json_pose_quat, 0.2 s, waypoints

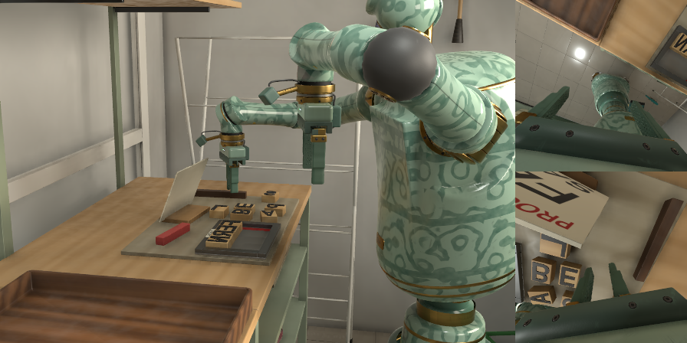R 470 -422 67, 0 0 -100, 25 -97 0, 28. L 332 185 254, 0 0 -100, 0 -100 0, 110. Camera 485 1246 494, -5 -97 -22, -100 5 0
{"right": {"position": [0.470, -0.422, 0.067], "rotation": [0.000, -0.992, -0.124, 0.001], "gripper": 0.028}, "left": {"position": [0.332, 0.185, 0.254], "rotation": [0.001, 1.000, 0.000, 0.000], "gripper": 0.110}}

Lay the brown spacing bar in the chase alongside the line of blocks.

{"right": {"position": [0.482, -0.466, 0.068], "rotation": [0.000, -0.999, -0.033, 0.001]}, "left": {"position": [0.333, 0.185, 0.254]}}
